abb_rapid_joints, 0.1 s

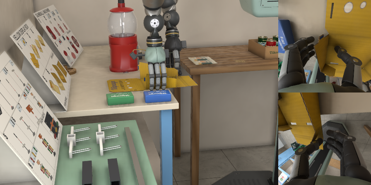R joints 83 50 -113 121 -47 -5 -125, 379 -110 20, -7 41 -91, 16 -90 -41, 10, tips 0 -14 143, 23 14 146, 0 15 146, -23 14 146. L joints 94 16 -118 101 -67 -1 -85, 464 82 23, -1 8 -100, 18 -98 -8, 56, tips 0 37 145, 23 -36 147, 0 -36 147, -23 -36 147. Torso joints 719. Base. Camera 456 1525 460, 5 -95 -31, -100 -4 -3
T_ROB_R: MoveAbsJ [83.2,49.6,-112.7,121.4,-46.9,-5.0,-124.9], vmax, fine, tool0;
T_ROB_R: g_MoveTo 10.4;
T_ROB_R: Set_thumb [0.0,-13.6,143.4];
T_ROB_R: Set_index [23.0,14.0,146.0];
T_ROB_R: Set_middle [0.0,14.6,145.9];
T_ROB_R: Set_ring [-23.0,13.6,145.8];
T_ROB_L: MoveAbsJ [93.9,15.9,-118.1,101.0,-67.3,-1.3,-85.5], vmax, fine, tool0;
T_ROB_L: g_MoveTo 55.5;
T_ROB_L: Set_thumb [0.0,37.3,145.1];
T_ROB_L: Set_index [23.0,-35.8,147.1];
T_ROB_L: Set_middle [0.0,-35.9,147.0];
T_ROB_L: Set_ring [-23.0,-36.0,147.0];
Set_torso [718.5];
Set_base [0.0,0.0,0.0];

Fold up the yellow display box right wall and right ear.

T_ROB_R: MoveAbsJ [87.1,39.4,-112.0,122.2,-57.0,-11.4,-112.0], vmax, fine, tool0;
T_ROB_R: g_MoveTo 15.0;
T_ROB_R: Set_thumb [0.0,-18.6,145.4];
T_ROB_R: Set_index [23.0,14.7,147.0];
T_ROB_R: Set_middle [0.0,14.8,146.9];
T_ROB_R: Set_ring [-23.0,14.7,147.0];
T_ROB_L: MoveAbsJ [93.4,14.9,-118.5,100.0,-67.6,-1.2,-85.3], vmax, fine, tool0;
T_ROB_L: g_MoveTo 60.5;
T_ROB_L: Set_thumb [0.0,41.7,146.3];
T_ROB_L: Set_index [23.0,-36.1,147.1];
T_ROB_L: Set_middle [0.0,-36.3,147.0];
T_ROB_L: Set_ring [-23.0,-36.3,147.0];
Set_base [0.1,-0.2,0.0];
